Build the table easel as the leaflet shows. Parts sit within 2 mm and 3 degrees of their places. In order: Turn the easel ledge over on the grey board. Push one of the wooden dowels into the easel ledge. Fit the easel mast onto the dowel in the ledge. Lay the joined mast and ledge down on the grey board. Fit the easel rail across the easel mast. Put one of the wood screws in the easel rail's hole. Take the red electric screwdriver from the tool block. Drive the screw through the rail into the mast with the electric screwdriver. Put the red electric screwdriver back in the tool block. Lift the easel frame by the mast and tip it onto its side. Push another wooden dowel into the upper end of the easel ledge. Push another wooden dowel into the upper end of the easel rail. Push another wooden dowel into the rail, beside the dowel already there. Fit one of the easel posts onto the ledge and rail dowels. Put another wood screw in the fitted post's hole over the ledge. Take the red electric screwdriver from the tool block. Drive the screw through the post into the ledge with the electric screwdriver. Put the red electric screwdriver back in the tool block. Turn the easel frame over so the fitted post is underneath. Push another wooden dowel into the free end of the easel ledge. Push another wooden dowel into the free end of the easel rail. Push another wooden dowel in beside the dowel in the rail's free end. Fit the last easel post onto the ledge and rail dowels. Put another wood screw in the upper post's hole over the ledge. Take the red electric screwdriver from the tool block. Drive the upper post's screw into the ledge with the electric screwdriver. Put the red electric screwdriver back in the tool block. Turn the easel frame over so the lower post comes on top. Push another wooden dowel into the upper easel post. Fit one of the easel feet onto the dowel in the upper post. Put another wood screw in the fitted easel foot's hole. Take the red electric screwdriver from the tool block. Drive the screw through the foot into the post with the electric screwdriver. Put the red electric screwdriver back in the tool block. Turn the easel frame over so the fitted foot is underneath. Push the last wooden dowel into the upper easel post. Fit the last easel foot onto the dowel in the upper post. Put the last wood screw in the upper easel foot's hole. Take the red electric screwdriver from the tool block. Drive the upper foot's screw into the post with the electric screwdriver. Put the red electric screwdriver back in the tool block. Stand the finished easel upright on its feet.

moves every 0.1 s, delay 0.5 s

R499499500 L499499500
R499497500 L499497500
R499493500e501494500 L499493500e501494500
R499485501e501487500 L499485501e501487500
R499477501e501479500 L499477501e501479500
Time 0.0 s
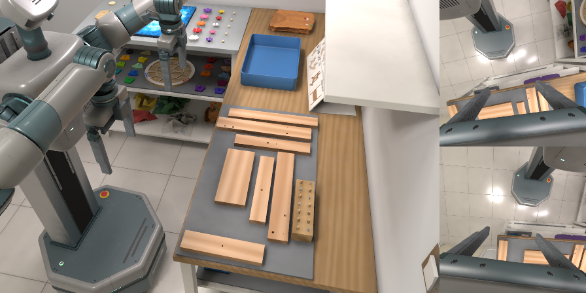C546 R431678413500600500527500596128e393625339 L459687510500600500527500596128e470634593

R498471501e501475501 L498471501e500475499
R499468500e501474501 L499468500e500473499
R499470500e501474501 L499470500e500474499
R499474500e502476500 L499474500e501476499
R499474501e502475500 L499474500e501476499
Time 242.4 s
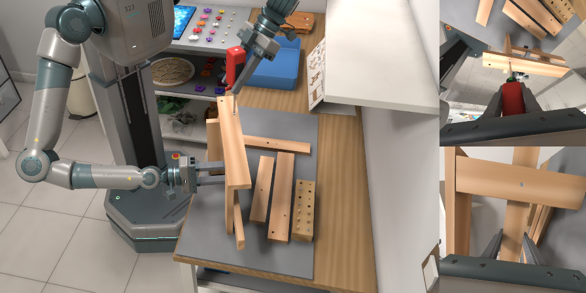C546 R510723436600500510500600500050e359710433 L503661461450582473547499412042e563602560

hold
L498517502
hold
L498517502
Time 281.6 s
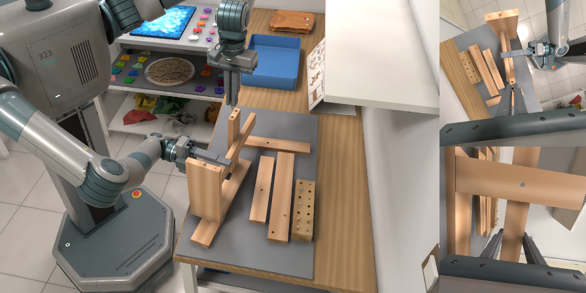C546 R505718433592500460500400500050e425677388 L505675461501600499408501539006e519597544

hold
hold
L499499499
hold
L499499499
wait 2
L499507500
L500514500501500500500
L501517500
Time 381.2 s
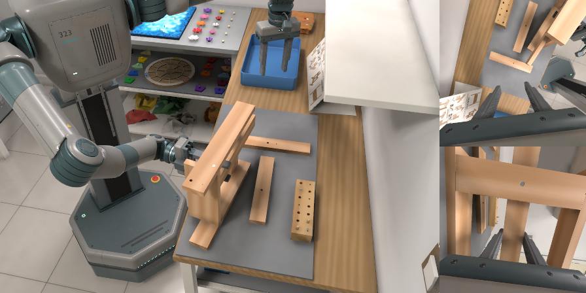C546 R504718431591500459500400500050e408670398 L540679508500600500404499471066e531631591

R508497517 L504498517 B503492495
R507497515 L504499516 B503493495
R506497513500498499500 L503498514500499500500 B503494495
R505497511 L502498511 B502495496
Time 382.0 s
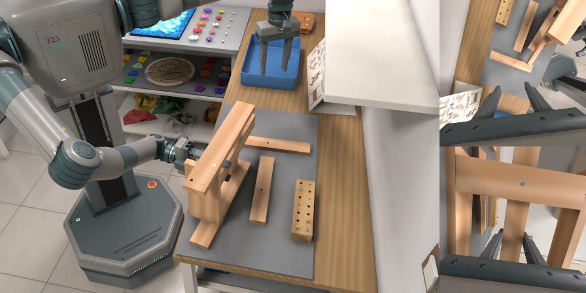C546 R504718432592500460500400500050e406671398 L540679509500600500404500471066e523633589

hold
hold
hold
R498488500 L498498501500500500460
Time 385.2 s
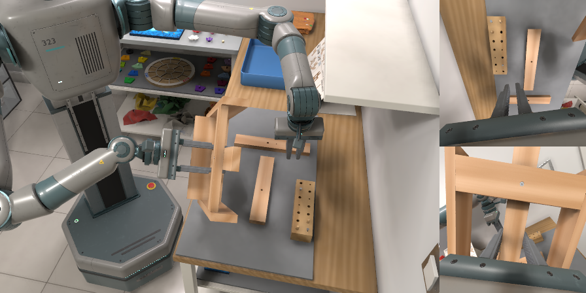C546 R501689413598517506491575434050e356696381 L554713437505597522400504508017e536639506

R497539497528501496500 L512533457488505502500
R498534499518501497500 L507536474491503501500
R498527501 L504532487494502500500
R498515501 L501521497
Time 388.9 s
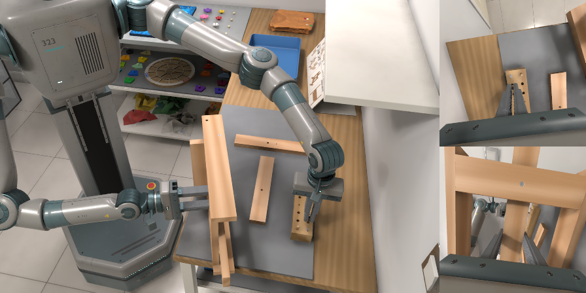C546 R499718409599500511500600500050e347715397 L562735404500600500402500520006e524652480

Re502499498 L452461534509496501500e508482517
L452460531507496500500
L452460530506495500500
L453458528504494500500
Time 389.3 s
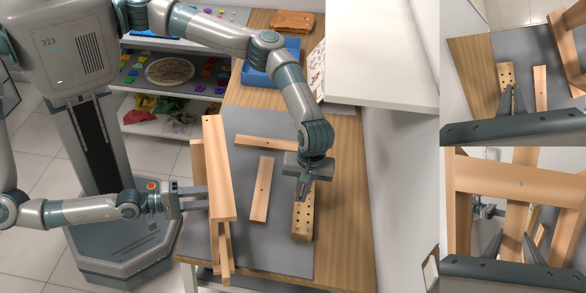C546 R499718409599500511500600500050e347715397 L551719413501600509402499518006e530643490

L453457526502494500500
L453457526500494500500
L453457525498494500500e504476517
L453458526497493500500e503469518
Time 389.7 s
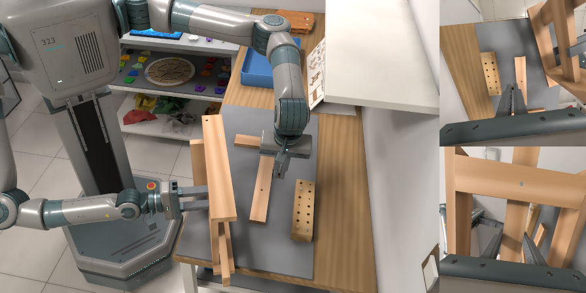C546 R499718409599500511500600500050e347715397 L535706423501599517401499513006e534637497

L452459526495493500500
L452460527495493500500
L451462528494494500500
L451464529494494500500
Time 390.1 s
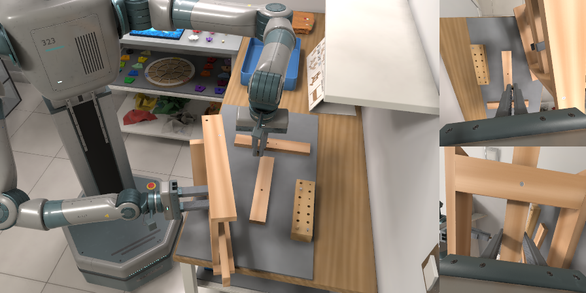C546 R499718409599500511500600500050e347715396 L520692432501599517400500506006e535630504

L452469530493494501500
L455474529493494501500
L465489523494495501500e501493513
L476502515496496501500e501499508
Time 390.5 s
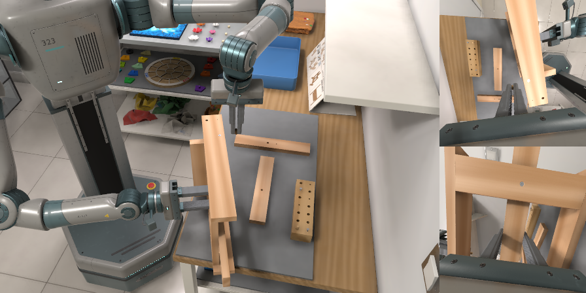C546 R499718409599500511500600500050e347715396 L504678441501599510400501498006e536621511

L486507507498498501500e501503503
Le500502500
hold
hold
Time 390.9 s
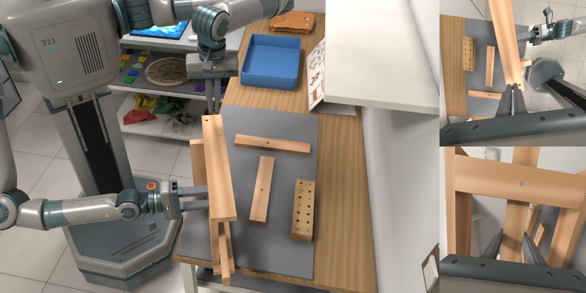C546 R499718409599500511500600500050e347715396 L490670450501600502400501491006e537616517

hold
L498499501
hold
hold
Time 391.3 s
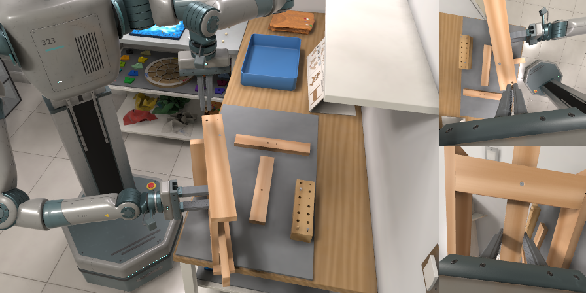C546 R499718409599500511500600500050e347715396 L487672452500600500401500490006e537617518

hold
hold
L498499500
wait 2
L499507500
L499515500
L499518501
L499516500
L498512500
L498510501
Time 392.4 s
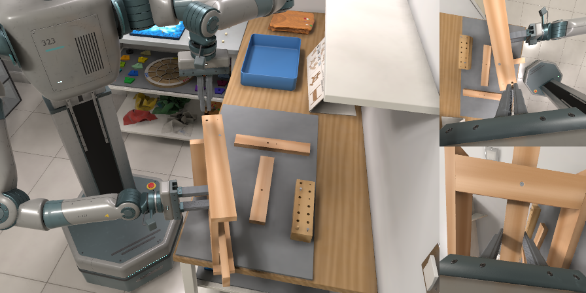C546 R499718409599500511500600500050e347715397 L487672451500600500401500490006e537617518

L498508501
L498507501
L498505500
hold
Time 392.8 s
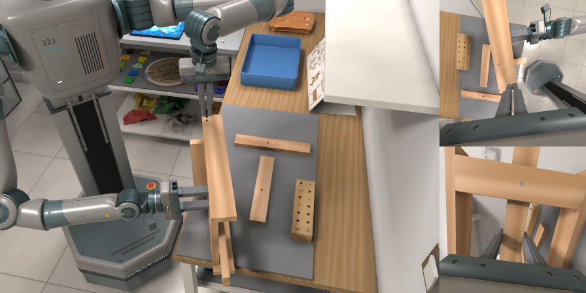C546 R499718409599500511500600500050e347715396 L487678451500600500401500490006e537620518

hold
hold
L499501500500500500510
L498499500500500500509
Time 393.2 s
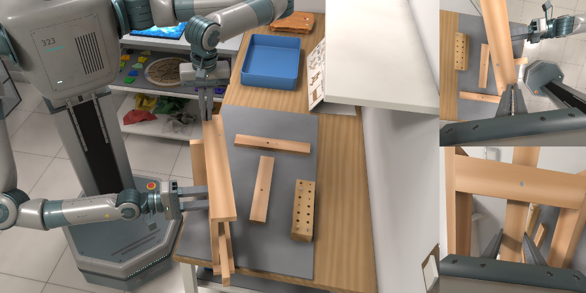C546 R499718409599500511500600500050e347715396 L487681451500600500401500490006e537622518

L498498501
L498495501
L498487501
L497480501
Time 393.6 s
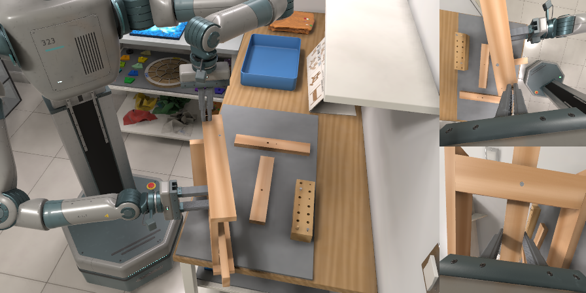C546 R499718409599500511500600500050e347715396 L487682451500600500401500490007e537622518

L491482500
L486489500
L487500500
L492506500
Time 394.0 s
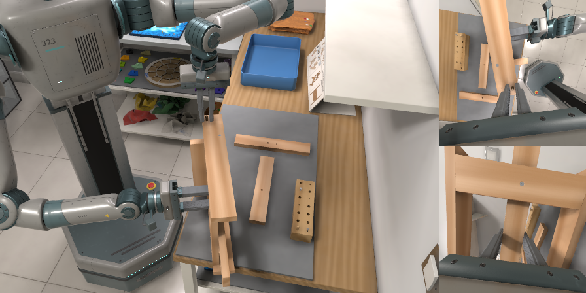C546 R499718409599500511500600500050e347715396 L487681451500600500401500490015e537622518

L496509501
L498509501
L498508501
L498509501
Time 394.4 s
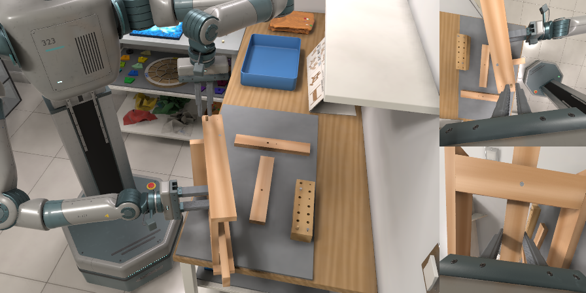C546 R499718409599500511500600500050e347715396 L484677451500600500401500490015e537619516

L497511501
L497513501e500505498
L497514501
L497515501
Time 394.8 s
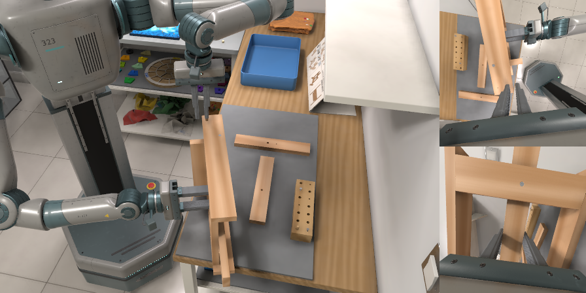C546 R499718409599500511500600500050e347715397 L483679451500600500401500490015e537621516

L497515501
hold
L498515501
hold
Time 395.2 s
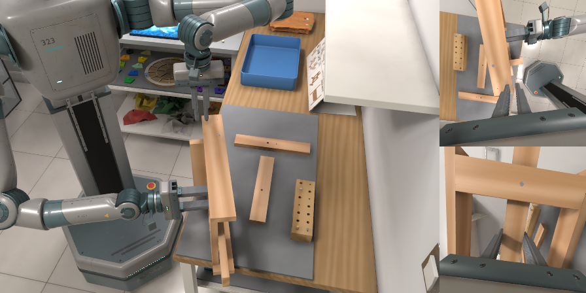C546 R499718409599500511500600500050e347715397 L483681451501600500401501490015e537621515

hold
L498498501500500501500
L501483500500501500500
L517478498500504500500
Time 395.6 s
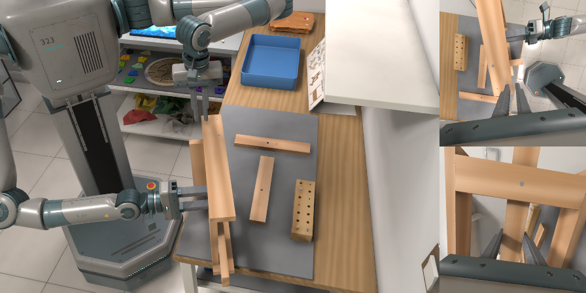C546 R499718409599500511500600500050e347715397 L483681451502600500401502489015e537621514

L535480497499508500500
L550498497500509501500
L558515496500510501500e505516530
L559530495500509501500
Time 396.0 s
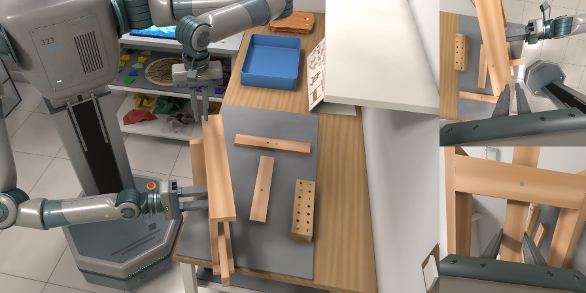C546 R499718409599500511500600500050e347715396 L483680451503600500401503490015e537620514

L555539495500509500500
L549546496500507499500
L544551496499507499500
L539556496499506499500
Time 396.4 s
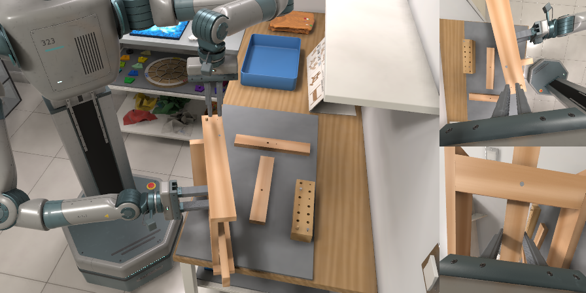C546 R499718409599500511500600500050e347715396 L498678449501600500400501499015e538622523

L534560497499506499500e500524503
L529563497500505499500e500522500
R498497501500500499500 L524564498500505499500
L519564498500504500500
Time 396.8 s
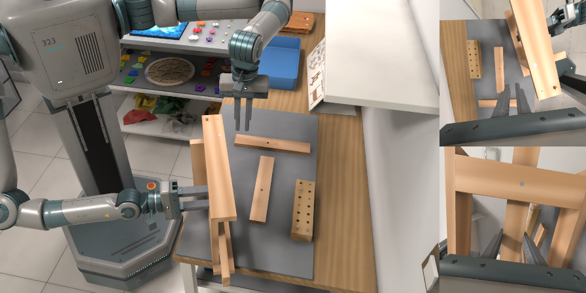C546 R499718409599500511500600500050e347715396 L517693448500600500400500509015e539630530

L514561498499504500500
L508553499
L503542500499502499500
L500525500
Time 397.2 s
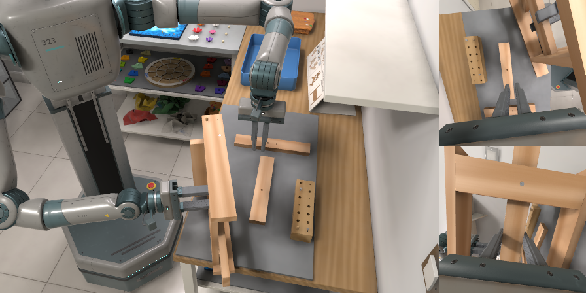C546 R499718409599500511500600500050e347715396 L528714447500600501401500515015e539638531

hold
hold
hold
hold
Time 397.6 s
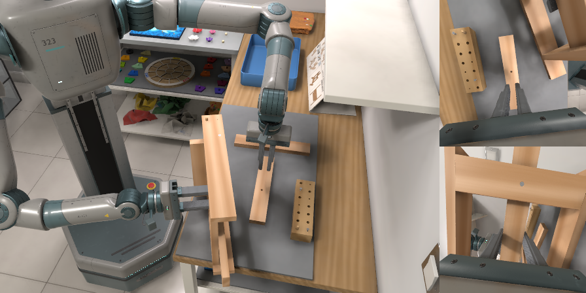C546 R499718409599500511500600500050e347715396 L533734447500600500402500519015e538646529

hold
hold
L498501501500500500540
L498503501500500500540
L498505500500500500540
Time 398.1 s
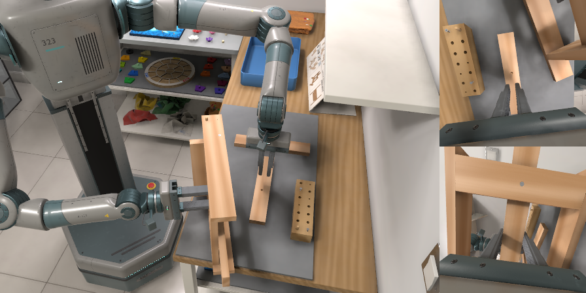C546 R499718409599500511500600500050e347715397 L533737446500600500402500519015e538647529

L499506500
L499510500
R499497500 L498515501
L498522500
L498526500e498510491
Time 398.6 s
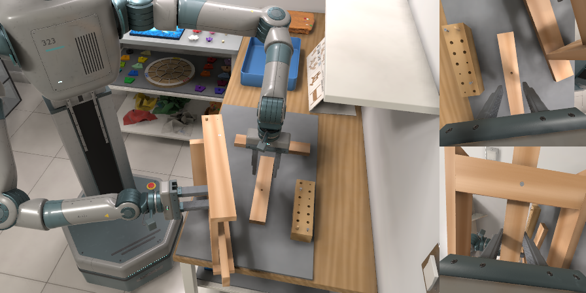C546 R499718409599500511500600500050e347715396 L533738446500600500402500519067e538648529

L498526500
L499520500
L499512501
hold
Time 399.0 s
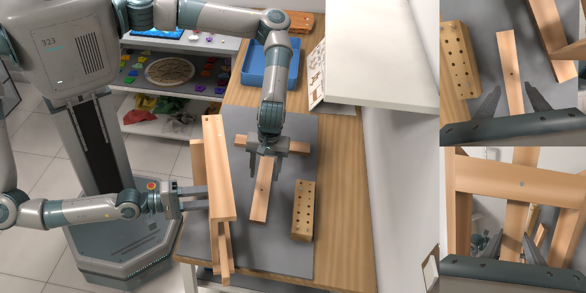C546 R499718409599500511500600500050e347715396 L533743446500600500402500519067e538650528

hold
hold
hold
hold
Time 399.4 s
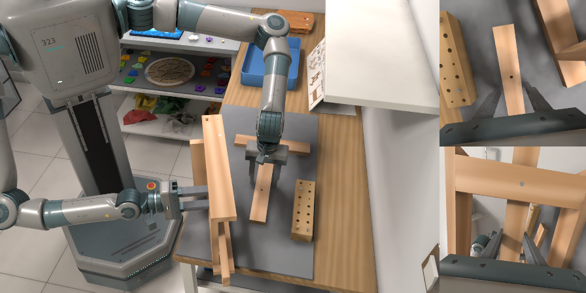C546 R499718409599500511500600500050e347715396 L533751446500600500402500519067e537653526

L499498500
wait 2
L499498500500500500460
L499498500500500500460
L499498500500500500460
L498498500500500500490
L498492501500500500490
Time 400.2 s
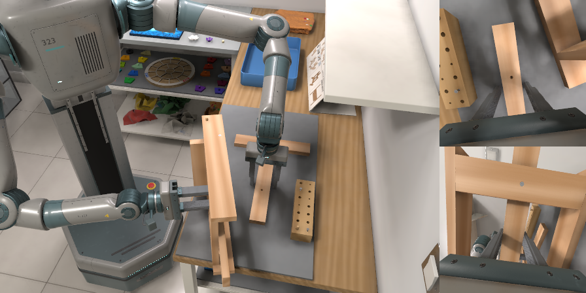C546 R499718409599500511500600500050e347715396 L533752446500600500402500519067e537653526

L498480501500500500490
L498464501500494499500
R498497501 L496449502501484499500
L494439503501476499500
L492434503501473500500e503474504
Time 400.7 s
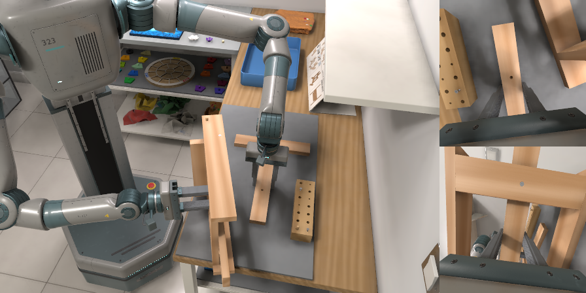C546 R499718409599500511500600500050e347715396 L533751446500600500402500519049e537653526

L490433502501474500500
L489433502501475499500
L488434503502476499500
L487435502501476499500
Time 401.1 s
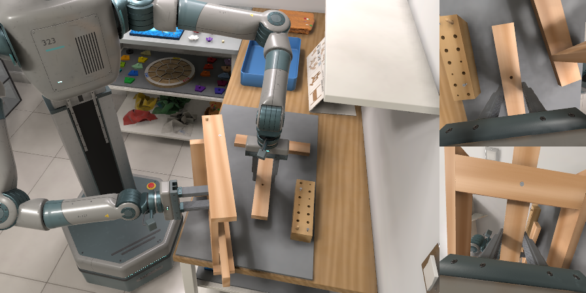C546 R499718409599500511500600500050e347715396 L533739446501600501400501509050e538647528

L485435502501476499500
L483435501501475499500e500475494
L481435501501474499500e499473489
L479436500500472499500e498471488
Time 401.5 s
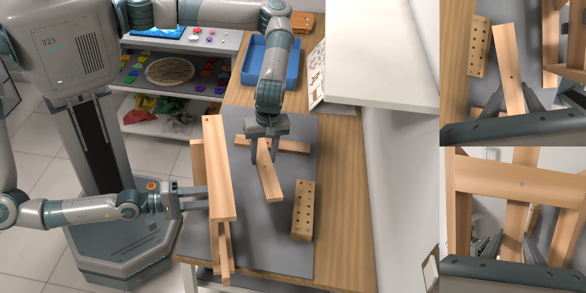C546 R499718409599500511500600500050e347715396 L530717447501600502403501477050e539638530

L476439499500470499500
L473442498500467499500
L468451497500465499500
L464463496499464499500
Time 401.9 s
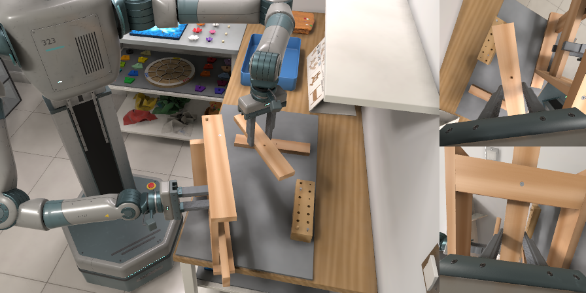C546 R499718409599500511500600500050e347715396 L525695448501600503414503450050e539630529

L460480494499464499500
L457496492498464499500
L453508490498465500500
L452513489498467500500e496496474
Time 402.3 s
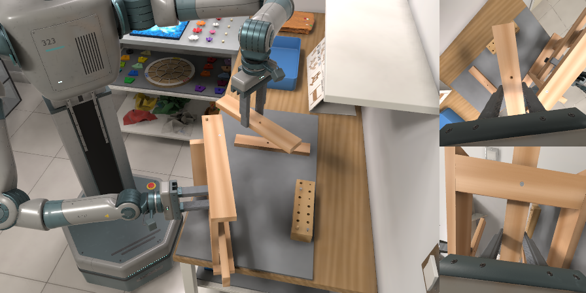C546 R499718409599500511500600500050e347715396 L517675447501600503438503422050e538621525

L455507491498473501500
L463495493498480501500
L474487496499488501500
L485489499
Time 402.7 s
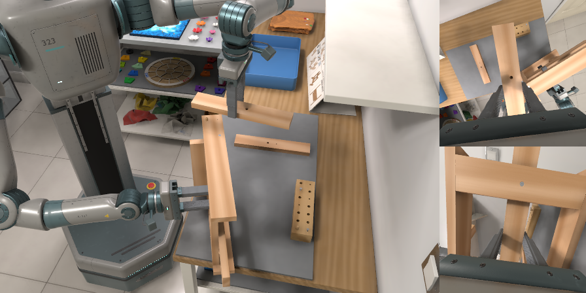C546 R499718409599500511500600500050e347715396 L504669444502600502476503403050e537617518

hold
hold
hold
hold
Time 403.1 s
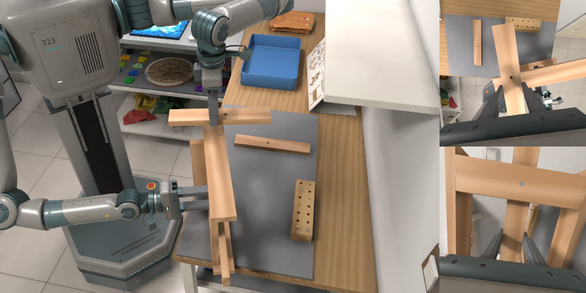C546 R499718409599500511500600500050e347715397 L490671441501600500507500400050e535614510

hold
hold
hold
hold
hold
